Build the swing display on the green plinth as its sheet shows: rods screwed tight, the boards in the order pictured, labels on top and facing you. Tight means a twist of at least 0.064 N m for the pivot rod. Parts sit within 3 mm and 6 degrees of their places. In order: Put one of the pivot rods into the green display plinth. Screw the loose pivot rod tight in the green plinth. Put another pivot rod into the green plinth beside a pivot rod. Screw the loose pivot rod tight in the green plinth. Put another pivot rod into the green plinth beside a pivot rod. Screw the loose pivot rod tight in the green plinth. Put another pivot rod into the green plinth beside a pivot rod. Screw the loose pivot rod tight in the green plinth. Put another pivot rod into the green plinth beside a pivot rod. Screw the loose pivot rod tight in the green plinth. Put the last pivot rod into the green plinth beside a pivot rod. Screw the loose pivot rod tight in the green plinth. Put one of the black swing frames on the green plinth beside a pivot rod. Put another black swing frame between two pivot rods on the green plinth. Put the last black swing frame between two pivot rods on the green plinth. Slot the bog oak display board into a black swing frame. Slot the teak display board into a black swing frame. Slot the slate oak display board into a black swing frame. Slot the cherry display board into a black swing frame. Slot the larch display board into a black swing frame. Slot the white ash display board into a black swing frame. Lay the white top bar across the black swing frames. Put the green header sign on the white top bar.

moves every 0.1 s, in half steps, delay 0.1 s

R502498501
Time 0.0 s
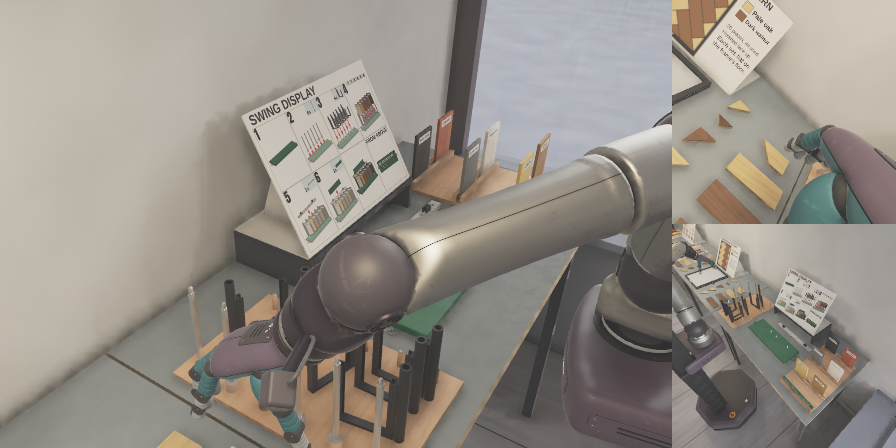C532 R481629358500600500408500540096t515488623i521606624m504606625r487607622l472604602e589565384

Rm500498500
Ri498500500m500481499r500489501l500498501
Ri496500500m500456485r500458494l502476507
R503498503i495500500m502446462r502437467l506446496
Rm502461457r503451448l507440468
Ri498500500m502484471l505464455
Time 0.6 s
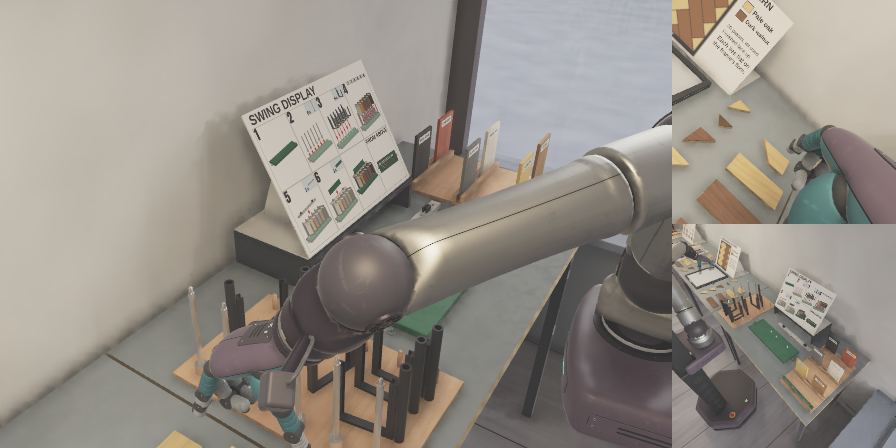C532 R481629358500600500408500540073t515488623i516604624m506547590r489542589l477548596e589565384

Rl501490466
Rm500499494l500501485
Rm500500495r500500498
R502494501r500501496l500501497
R502486501r500501496e499490498
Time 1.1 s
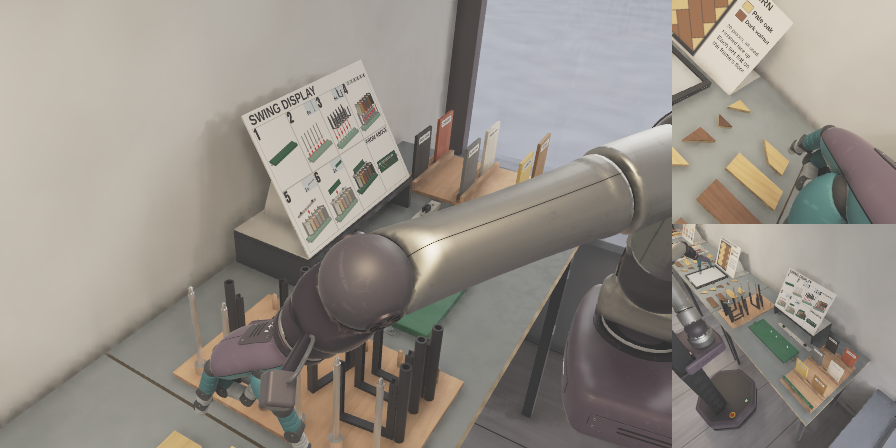C532 R481629358500600500408500540072t515488623i515606624m506544575r490539569l479539560e589565384

R502472501r500500498e499474498
R504456501r500500499e499458498
R504444501e500448500
R504432501e499444502
R503432503e500444500
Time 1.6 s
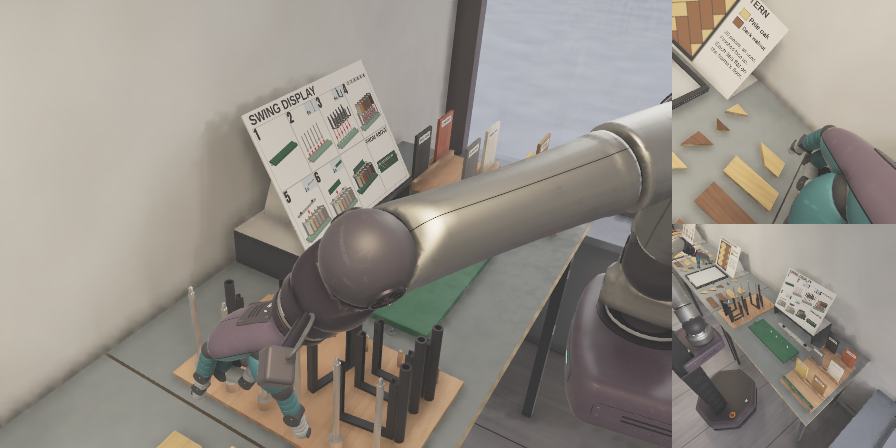C532 R481621358500600500408500540072t515488623i515606624m506544574r490540566l478539559e589557384

R501436502e498446499
R501442502e499448498
R502444501e499448498
R504444501e499446498
R504442501e499446498
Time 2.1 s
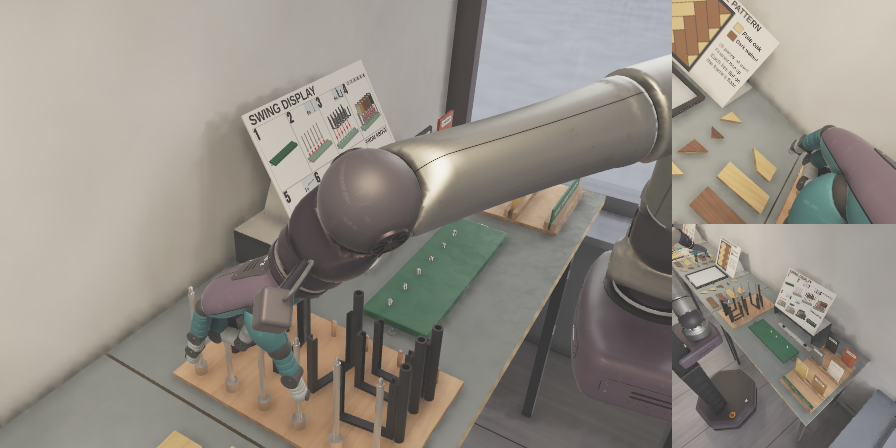C532 R481608358500600500408500540072t515488623i515606624m506544574r490540566l478539559e589546384

R504444501e499446498
R504442501e498446499
R502442501e498446499
R501444502e499446498
R501442502e499446498
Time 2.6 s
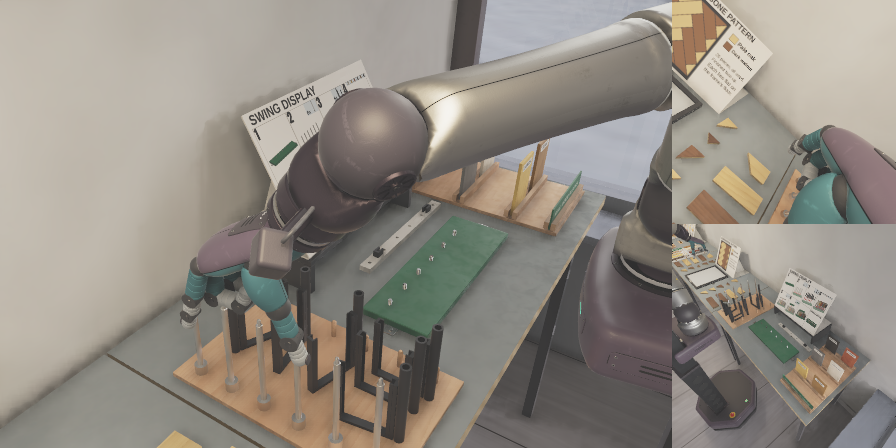C532 R481597358500600500408500540072t515488623i515606624m506544574r490540566l478539559e589534384

R503444503e499446498
R504450501e499448498
R504464501e499458496
hold
hold
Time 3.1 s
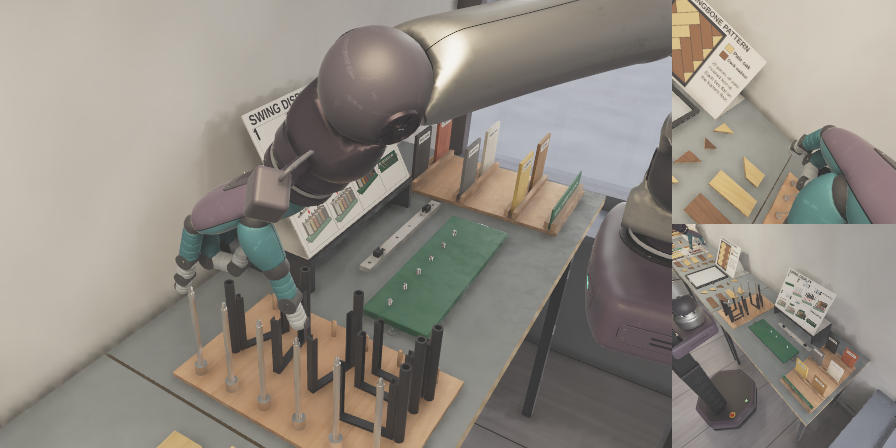C532 R481588358500600500408500540072t515488623i515606624m506544574r490540566l478539559e589524384

hold
hold
R501496502
R500496508 B500500502
R495496517500502500500 B499501505
R491498529500504500500 B498501509
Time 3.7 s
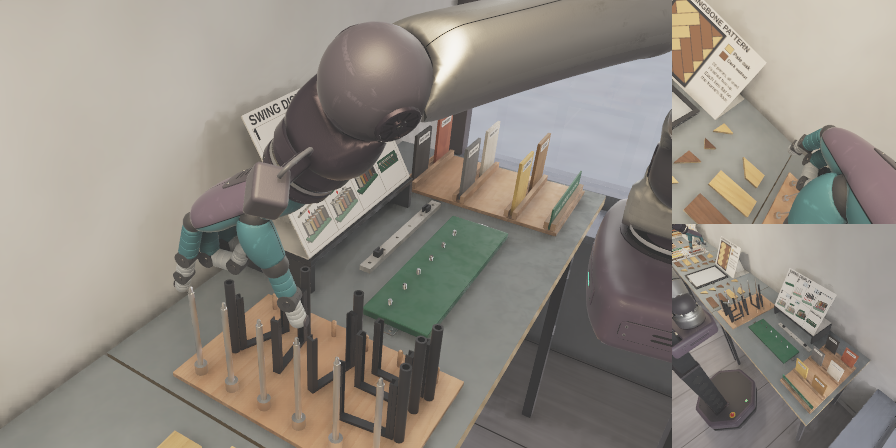C532 R481588358500600500408500540072t515488623i515606624m506544574r490540566l478539559e589524384

R487498538500506500500 B497501513
R482498547500508500500 B497502516
R477496558499510502500 B497502519
R472498565499510502500 B496502521
R471498571500510500500 B496502522
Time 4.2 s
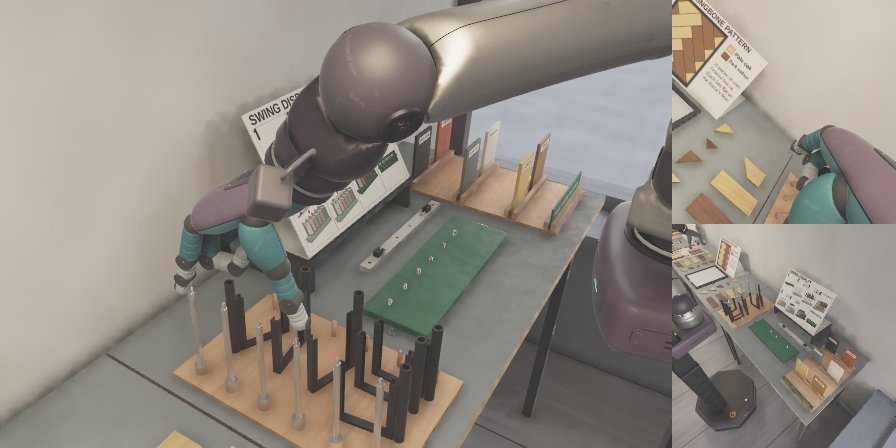C532 R481588356500600500408500539072t515488623i515606624m506544574r490540566l478539559e590524382

R471496575500512500500 B495503523
R469498574500512500500 B495503523
R469498574500512500500 B495503523
R470498572500512500500 B496502522
R471498569500510500500 B497502521
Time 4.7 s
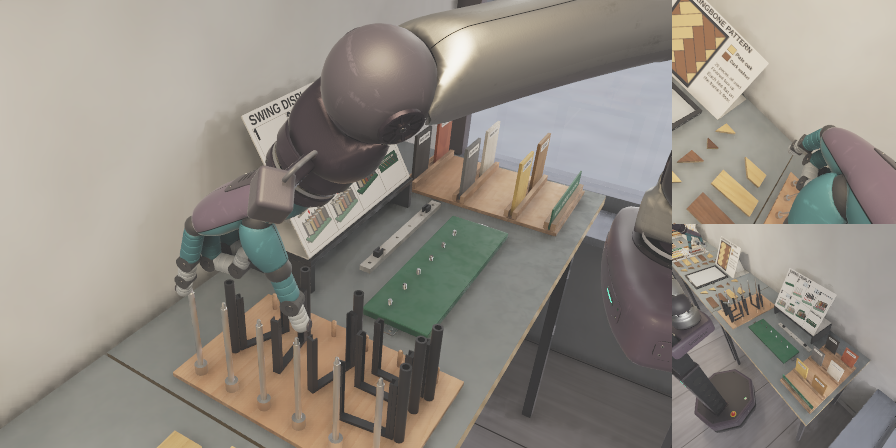C532 R481588356500600500408500539072t515488623i515606624m506544574r490540566l478539559e590523379

R473498563500510500500 B497502518
R478498554500508500500 B497502515
R483498543499508502500 B497501512
R490498533 B498501509
R495498524 B499501506
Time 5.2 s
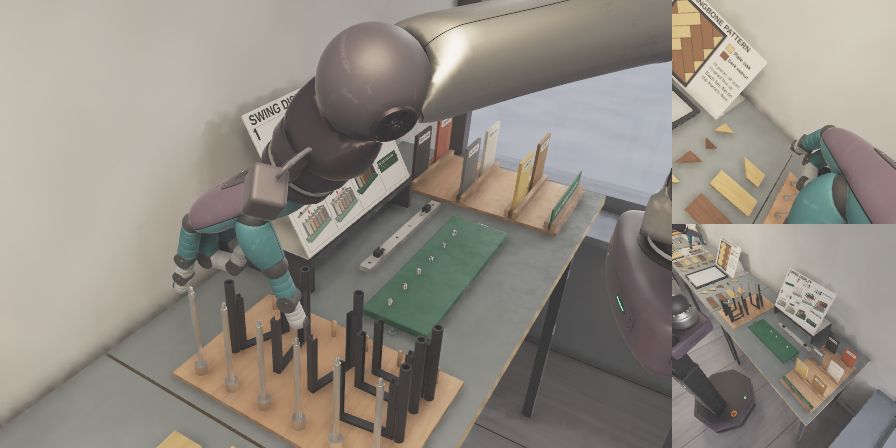C532 R481588358500600500408500540072t515488623i515606624m506544574r490540566l478539559e591523378

R498498512
hold
hold
hold
R502488507
R497480516
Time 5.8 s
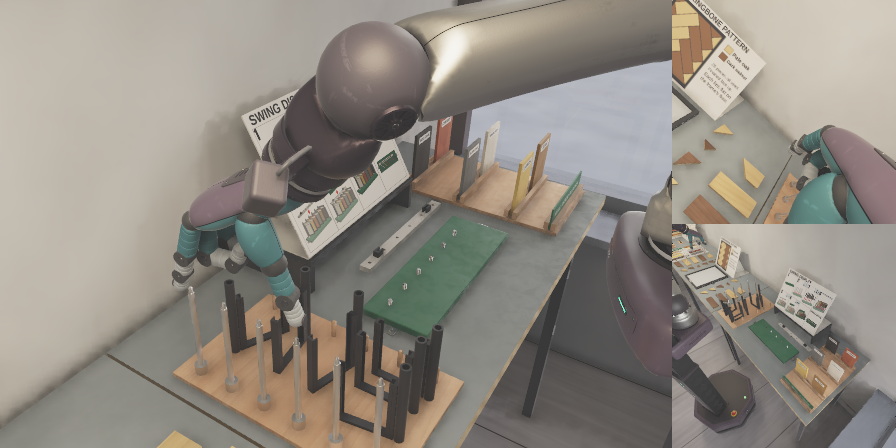C532 R480588358500600500408500540072t515488623i515606624m506544574r490540566l478539559e591523378

R485480544
R474492574t500505501i500495501
R462510599500502500500t500512502i500489502
R458528613500508500500t500514501i500486501
R454540613502518494500t500512500i500487500
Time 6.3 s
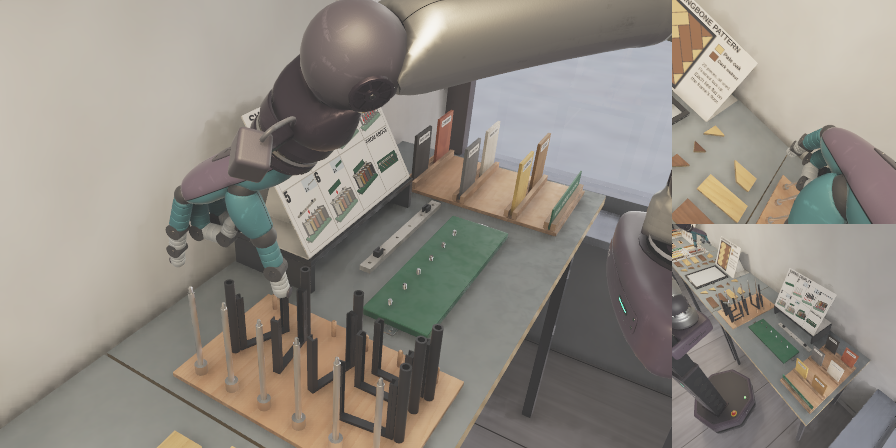C532 R476587370500600500408500540059t515496625i515597625m506544574r490540566l478539559e587522383

R454550613505530489500t500510500i500489500
R452554613506536485500t500512500i500488500
R452558613506538485500t500512500i500488500
R453558615503534489500t500510500i500488500
R457560617501530496500t500509500i500488500
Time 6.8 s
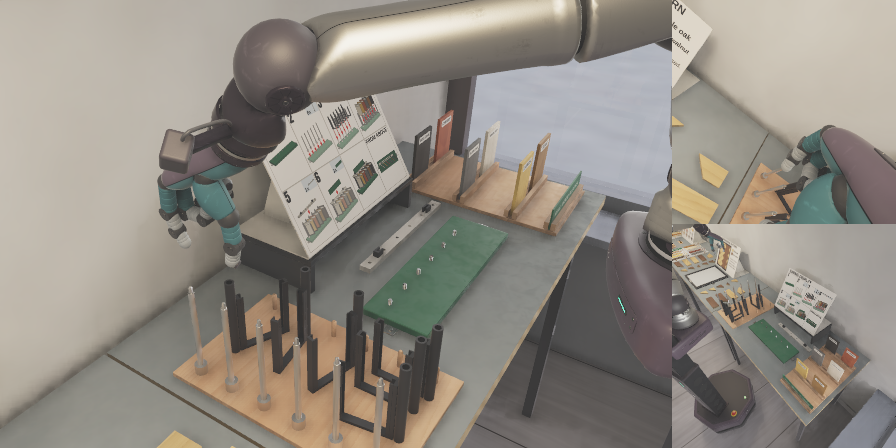C532 R466598393508600502419506559030t515515625i515576625m506544574r490540566l478539559e572531385

R459562615500532506500t500509500i500495500
R462562612502534513500t500505500i500498500
R464562608503538520500t501510498i501487497m500500499r500500499l501500499
R465564604504538520500t500504500i500497500m500500501r500501500l501500500
R463568604504534516500t501512497i501489497m500500499r500500499l500500499
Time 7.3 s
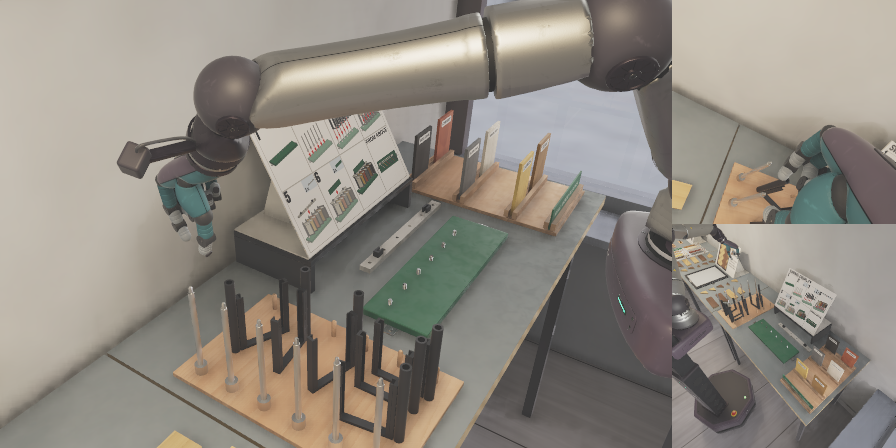C532 R457611415503600502435501576010t516528624i516562624m506543574r490540566l479539559e561540388

R463574602503526511500t499499500i499505501m500500501r500500501l500500501
R464580600502516507500
R466588594
R473594577
R480594559
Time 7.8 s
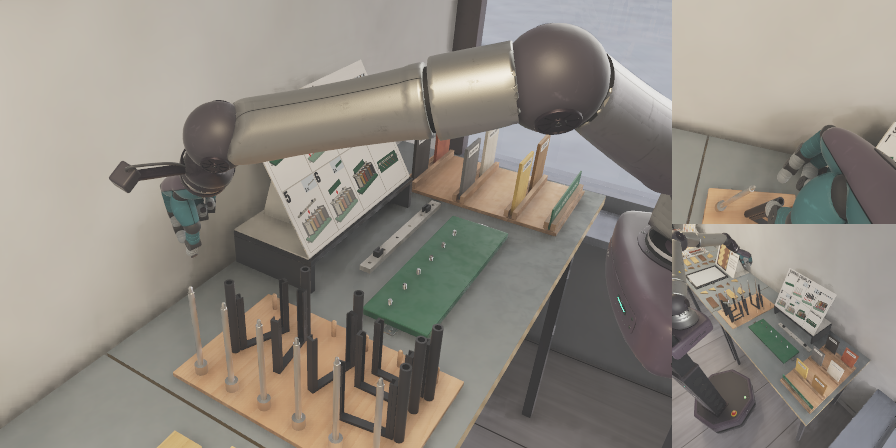C532 R449627435498600503447496585012t515528624i515566625m506544575r490540567l479539560e550553394

R490578534
R497556516
R500530506
hold
hold
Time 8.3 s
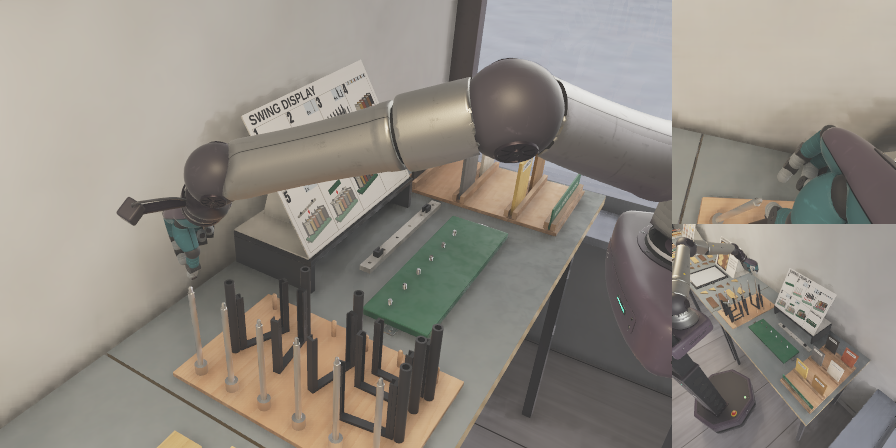C532 R446640441497600504447496585012t515528624i515566625m506544575r490540567l479539560e546559396

hold
hold
hold
R504498501
R506496502
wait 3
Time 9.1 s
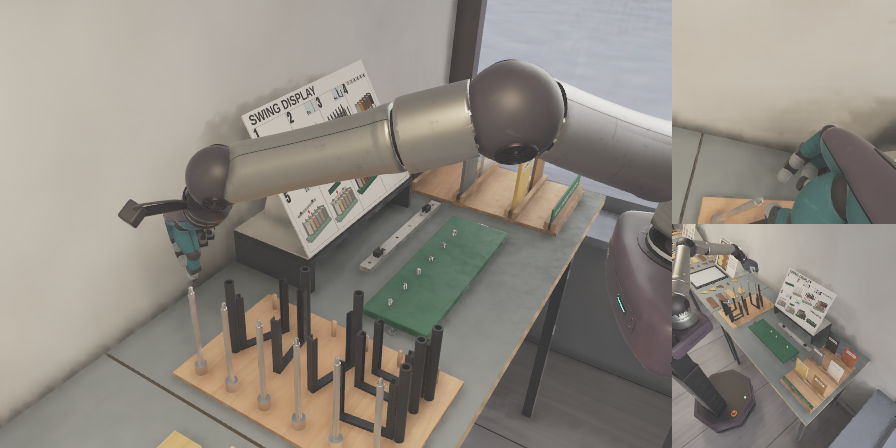C532 R447640441497600504447496585012t515528624i515566625m506544575r490540567l479539560e546559396

hold
R502508501
R502518499
R502536499
R503548497
R502554499
R502552499
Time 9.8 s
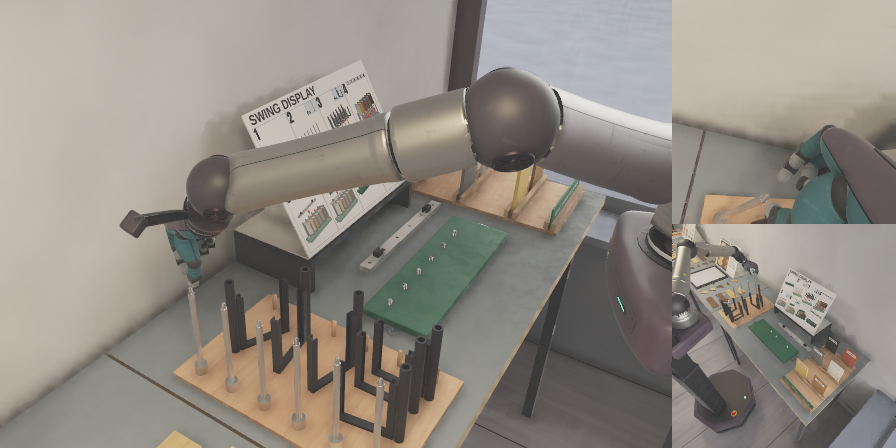C532 R447646441497600504447496585012t515528624i515566625m506544575r490540567l479539560e545563395

R504542501
R503532503500500500500
hold
hold
R502500501
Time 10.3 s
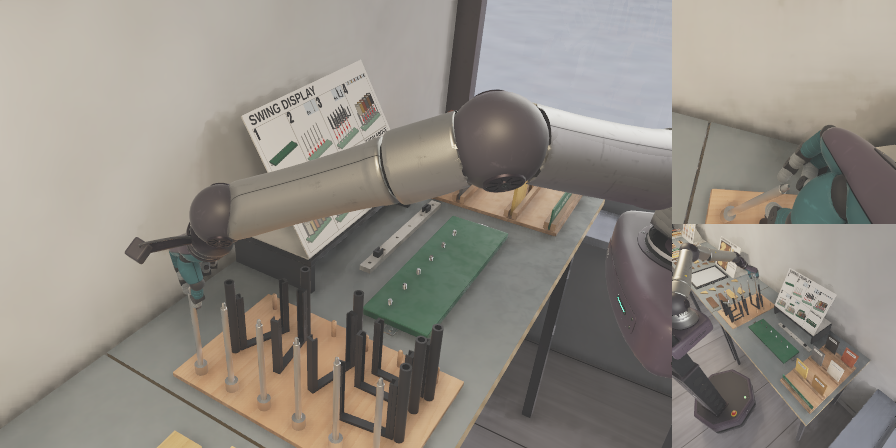C532 R447654441498600504447496585012t515528624i515566625m506544575r490540567l479539560e543567395

Rt500504500i500496500
hold
Ri500495500
Rt500503500i500495500
Ri500495500
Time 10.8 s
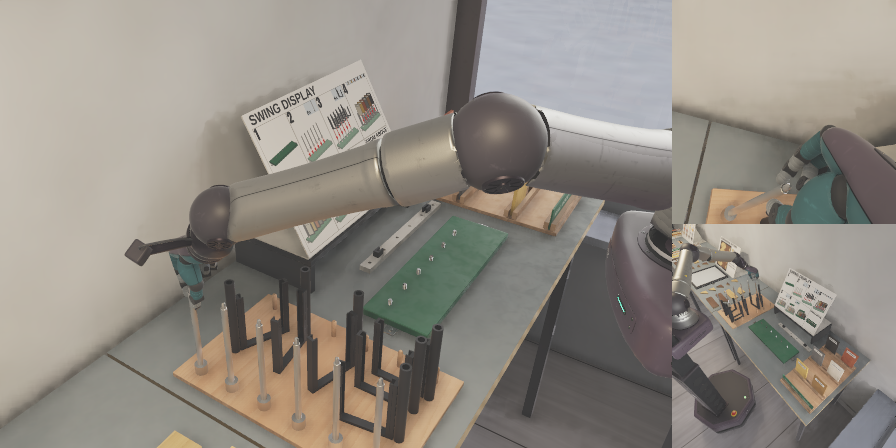C532 R447654441498600504447496585006t515532624i515562625m506543575r490540567l479539560e543567395

Rt500503500i501495500
Rt500503500i501495500
Ri501495500
Rt500501500i500497499m500500499r500500499
Rt501507498i501492497m500500498r500500498l500500498
